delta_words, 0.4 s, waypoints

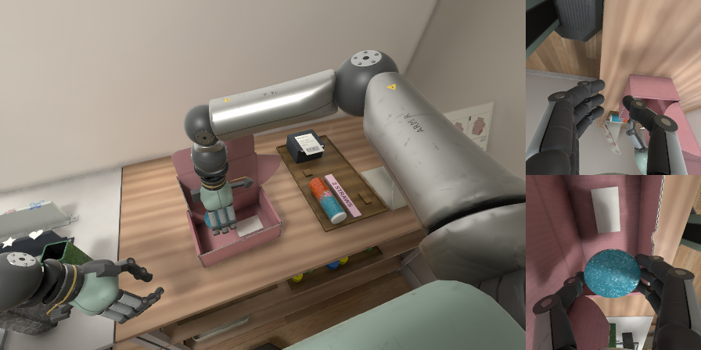R -121 579 361, -4 100 -2, 40 0 -91, 77, tips 0 -49 145, 23 39 146, 0 46 147, -23 39 147. L -248 544 160, 46 86 22, -43 0 90, 26, tips 0 23 145, 23 -21 147, 0 -21 146, -23 -21 147. Base. Head -20 48. Camera 1572, 0 75 67, 100 0 0

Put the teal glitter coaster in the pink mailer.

R left 6 down 77 away 2 tipaway 0 close 15t500510500i500493499m500495500r500494500 L right 2 away 1 close 1i500500500m500500500r500500500 B500500500
